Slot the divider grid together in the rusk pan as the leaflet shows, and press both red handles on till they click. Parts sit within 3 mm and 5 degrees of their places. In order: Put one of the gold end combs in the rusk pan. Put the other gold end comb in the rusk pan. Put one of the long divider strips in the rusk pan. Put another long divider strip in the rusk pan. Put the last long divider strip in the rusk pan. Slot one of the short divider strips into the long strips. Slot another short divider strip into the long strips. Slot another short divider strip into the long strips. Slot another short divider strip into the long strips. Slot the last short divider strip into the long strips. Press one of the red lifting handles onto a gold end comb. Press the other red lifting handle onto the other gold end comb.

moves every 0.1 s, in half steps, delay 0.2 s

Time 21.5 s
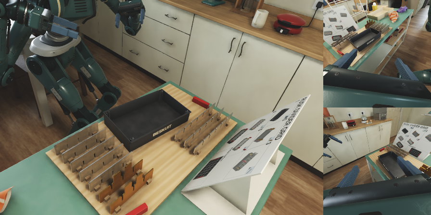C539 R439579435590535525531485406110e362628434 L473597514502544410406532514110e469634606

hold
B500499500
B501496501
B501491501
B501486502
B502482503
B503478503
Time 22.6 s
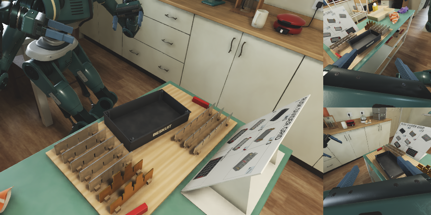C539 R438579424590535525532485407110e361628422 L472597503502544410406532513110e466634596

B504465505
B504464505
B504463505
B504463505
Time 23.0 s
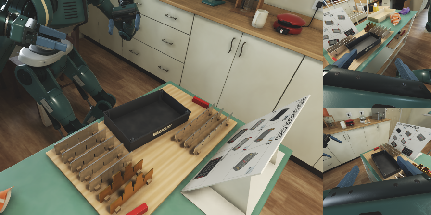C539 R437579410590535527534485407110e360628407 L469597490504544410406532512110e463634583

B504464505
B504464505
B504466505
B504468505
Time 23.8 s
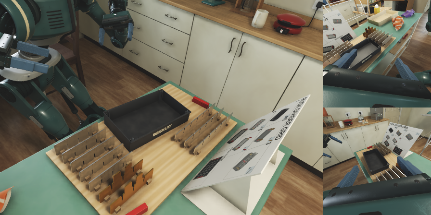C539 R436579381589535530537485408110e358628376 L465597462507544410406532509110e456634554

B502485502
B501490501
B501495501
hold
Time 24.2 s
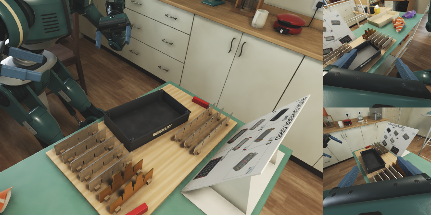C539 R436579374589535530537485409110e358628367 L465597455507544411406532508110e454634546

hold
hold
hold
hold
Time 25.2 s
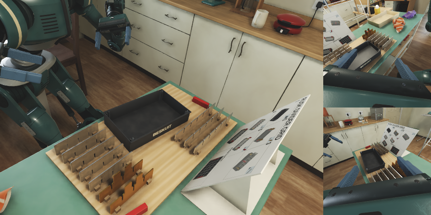C539 R436579372588535531538485409110e359627366 L464597453507544411406532508110e454634545

R526494504504486498500e529498487
R531494507504482498500e530494486
R535494508504480498500e533492485
R540496508506480499500e537490483
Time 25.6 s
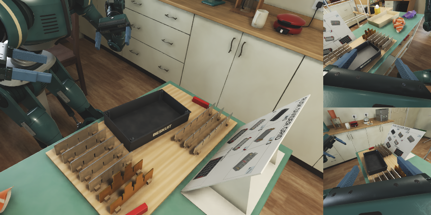C539 R441578373585533541547487413110e363627363 L464597453507544411406532508110e454634545

R545496511506478499500e538488481
R548496513504476498500e540484480
R550498515503476499500e542482481
R553500514503478502500e542478481
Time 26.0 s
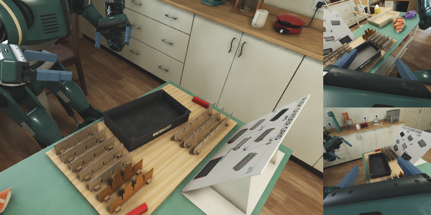C539 R450577375578530555560489421110e371624360 L464597453507544411406532508110e454634545

R554500512503478502500e542474481
R555504513501480503500
R556508512500482504500
R556510509499484506500e538466481
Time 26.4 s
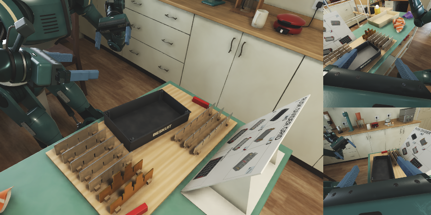C539 R460576378568529568572492431110e381619355 L464597453507544411406532508110e454634545

R555514506499486506500e532464482
R554518501496488507500e529460483
R551522494496492507500e526460485
R547524489495496508500e521460485
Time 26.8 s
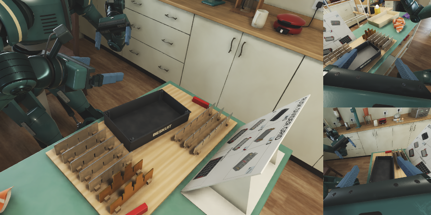C539 R474579381555533577583495444110e390611351 L464597453507544411406532508110e454634545

R542526481495498508500e518458486
R539528472495500508500e513458487
R534530467493502507500e510458487
R529528461490506508500e506462490
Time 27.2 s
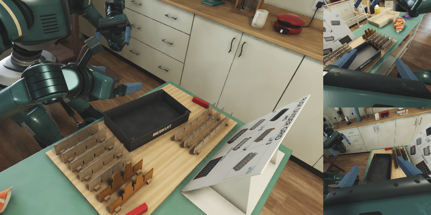C539 R484584379548539578586498448110e395602348 L465597453507544411406532508110e454634545

R523528455490508508500e504464490
R518526452493508507500e501464491
R515524450494508506500e500468493
R511522448492510505500e497470493
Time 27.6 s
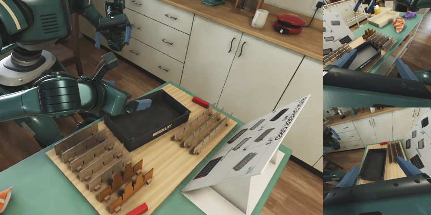C539 R491590370548547574584500446110e397594346 L465597453507544410406532508110e454634545

R506520449492510505500e497472493
R501518453492508505500e496476495
R499516457493508503500e496480495
R500512462493508503500e497488498
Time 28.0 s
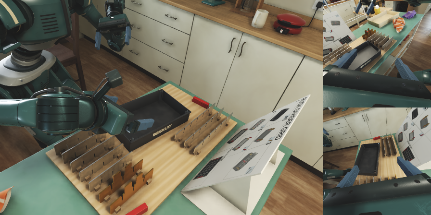C539 R493595359550552569580501441110e397587344 L464597453507544411406532508110e454634545

R498508468496508502500e497492498
R497508475496506502500e497492498
R497504482e498494499
R499502490e500494500
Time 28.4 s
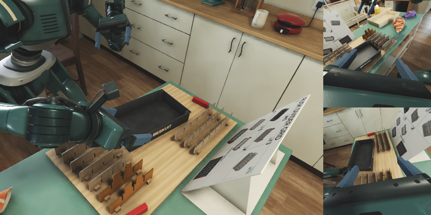C539 R493598351553556564577500436110e396584344 L465597453507544411406532508110e454634545

hold
hold
hold
R500506500e498506499 L500506500e501506498
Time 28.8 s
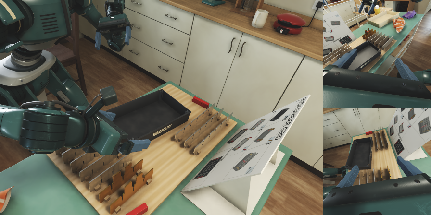C539 R493599348553557562576500435110e396583343 L465597453507544410406532508110e454634545

R500520500e498520499 L500520500e501520498
R500536500e498536499 L500536500e500536500
R502546501e498544499 L500544500e499542502
R502544501e500544500 L500542500e500542500
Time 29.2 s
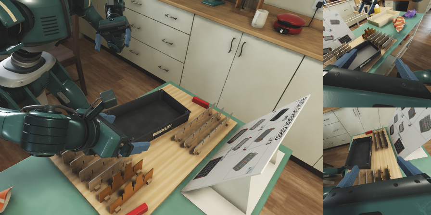C539 R493602348553557562576500435110e396585343 L464600453507544411406532508110e454636545

R499532502e500538500 L500532500e504534498
R500516500 L500516500e504518498
R500504500
hold
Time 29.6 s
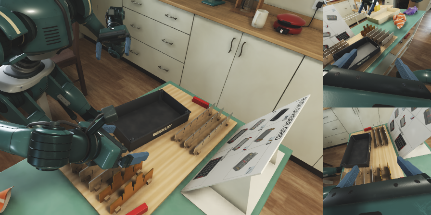C539 R493610348553557562576500435110e396594343 L464609453507544411406532508110e454645545

hold
hold
R500516500500500500460 L510498525501494503500
R499532502499500502460 L523496554502488508500
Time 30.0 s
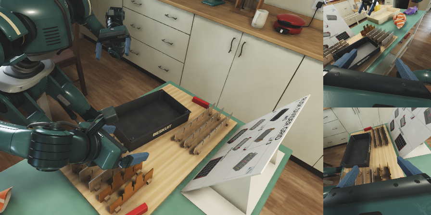C539 R493610348553557562576500435110e396594343 L464609453507544410406532508110e454646545

R499536502499500502460 L531494576503484514500
R497536501499502502460 L537494589502482515500
R497536501500502500460 L538492594503480514500e474490564
R497538501499500502460 L539492597505480515500e474490557
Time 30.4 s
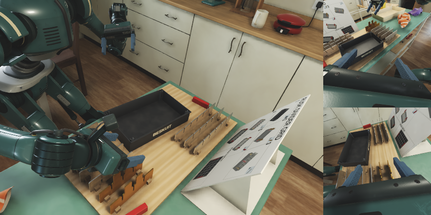C539 R493617348553558562576500435085e395596343 L470607466513546412403525499110e453644553

R500538500499500502460 L540492595504480517500
R499536502499500502461 L541492596504480517500
R499534502 L540492598504480517500
R499530502 L540492595502480515500e476486539
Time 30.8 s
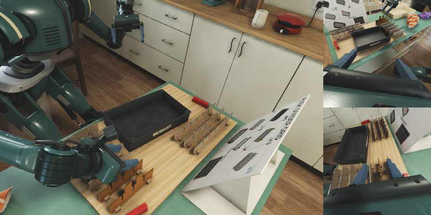C539 R492625349553559561576501435049e394598344 L478605487520550416402514485110e447642567

R499518502 L536494586503480514500e482488529
R500506500 L532496577504482512500
L524496560504488509500
L517498544501492506500
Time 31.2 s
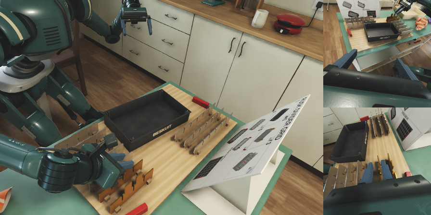C539 R492630349552559561576501435024e394600344 L486604508527554420404504471110e441638576

L510498522501494503500
hold
hold
hold
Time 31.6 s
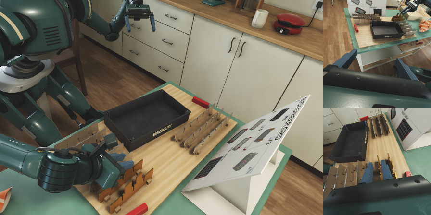C539 R492630349552559561576501435024e394600344 L489603516529556422406500465110e440636580

R500522500
R500544500498500499494
R500548500
R500536500
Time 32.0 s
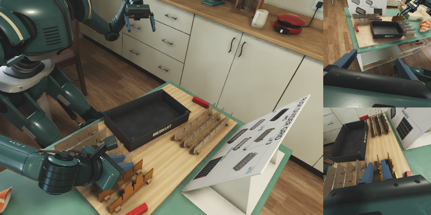C539 R492633349552559561576501435024e394600344 L489603515529556422406500465110e440636580

R500520500
R500508500
hold
R500500500500500500482
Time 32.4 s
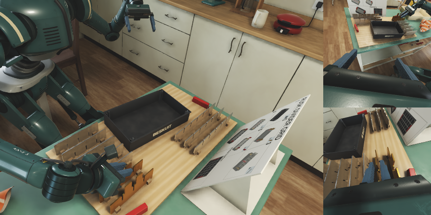C539 R492640349553559561576500435018e394603344 L489603515529556422406500465110e440636580

hold
hold
hold
hold
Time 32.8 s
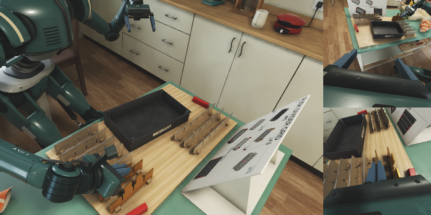C539 R492640349553559561576500435003e394603344 L489603515529556422406500465110e440636580

hold
R500494500
R500470500
R499440502
R499414502
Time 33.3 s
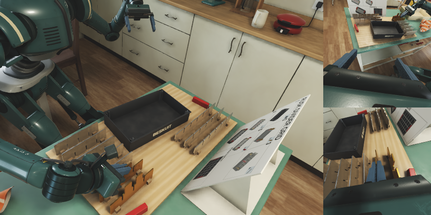C539 R492640349553559561576500435003e394603344 L489603515529556422406500465110e440636580

R503400507500502500500
R515412526500514500500
R527434547500528500500
R535462562500534500500
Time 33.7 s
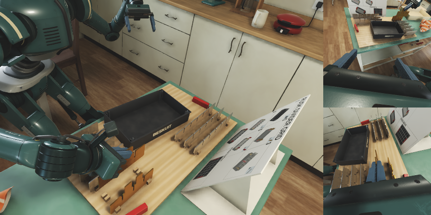C539 R493620350554560559574500433003e393598343 L489603515529556422406500465110e440636580

R535484564500536500500
R535496564501538498500
R534498563501538498500
R535500564501538498500
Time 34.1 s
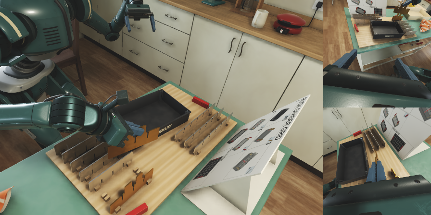C539 R500613364567560543554500416003e389595342 L489603515529556422406500465110e440636580

R534502566502538501500e533492504
R533500565502538501500
R534498563500540500500
R532502562500540500500
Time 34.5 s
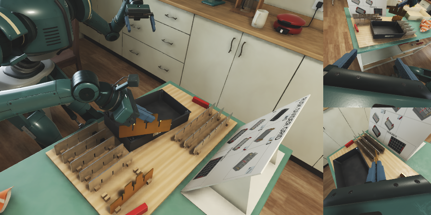C539 R507613378577560523528500404003e393594343 L489603515529556422406500465110e440636580

R532500562501540498500
R532500562501540498500
R532500562500538500500
R531500564500538500500
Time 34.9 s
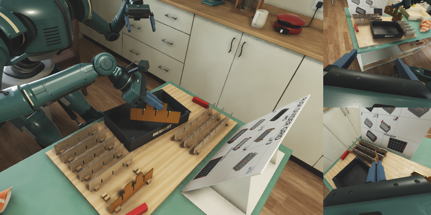C539 R514614393581559499499500400003e408596347 L489603515529556422406500465110e440636580

R529500563500538500500
R528500565500538500500
R528500565500538500500e584494585
R525500565498538499500e578474591
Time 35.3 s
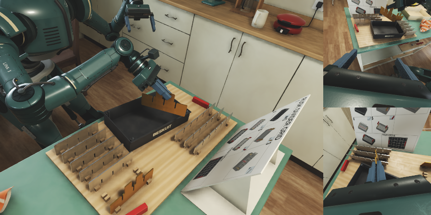C539 R521614406577559476470500404003e430598361 L489603515529556423406500465110e440636580

R525500565498538499500e570456595
R525500565500538500500e560452601
R524506567502536501500e552454610 Le500500500
R522520563500534500500e540466610
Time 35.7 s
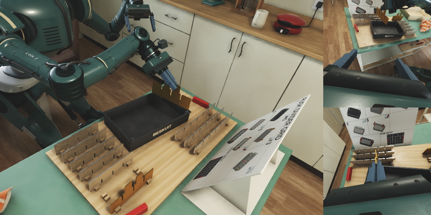C539 R527614421567558454444499417003e447593381 L489603515529556423406500465110e440636580

R520532555498530499500e527478604 Le500498500
R512540533501518498500e514488568
R504542512501506498500e506502528
R500526500e501500506
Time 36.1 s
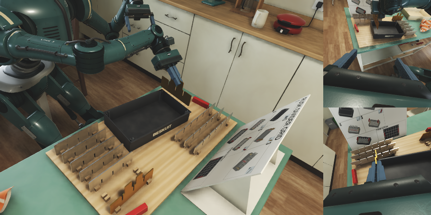C539 R532619434554558439425499433003e456585405 L489603515529556422406500465110e439636580

R499510502502500501500e502502504
Re500502500
R500500500500500500500
hold
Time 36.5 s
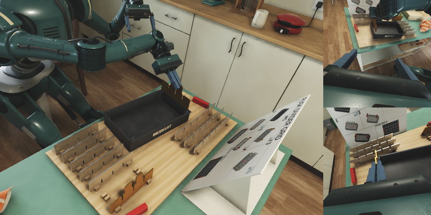C539 R532624434553559439424500435003e456585409 L489603515529556422406500465110e440636580

R501504498
R501508498e498494499
R501510498e498494499
R500508500e501496503
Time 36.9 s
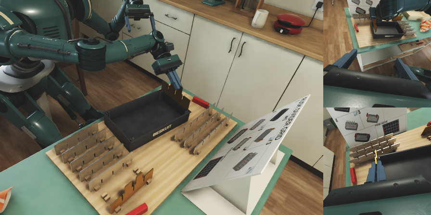C539 R532624434553558439424500434003e456585409 L489603515529556422406500465110e439636580

R500510500e498498499
R500510500 L500500500
R500512500
R500512500
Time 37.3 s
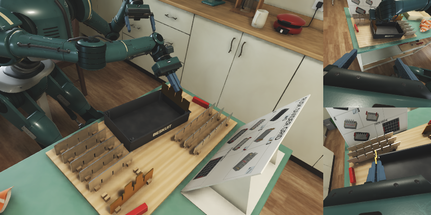C539 R532627434553558439424500434003e456584409 L489603515529556422406500465110e440636580

R500510500
R500510500
R500510500
R500512500
